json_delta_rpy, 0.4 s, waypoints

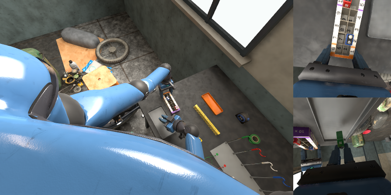R 351 26 82, 26 70 -67, -94 35 0, 16. L 553 60 23, -24 -25 -94, -72 69 0, 64. Base. Camera 87 24 886, 40 17 -90, 38 -92 0

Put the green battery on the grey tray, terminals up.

{"right": {"position": {"x": -6.2, "y": 1.2, "z": -26.0}, "rotation": {"roll": 0.0, "pitch": 0.1, "yaw": 1.0}, "grip": 0.00}, "left": {"position": {"x": 0.1, "y": 0.0, "z": -0.3}, "grip": 0.66}, "base": {"forward": 0.2, "left": 0.1, "turn_left": 0.0}}
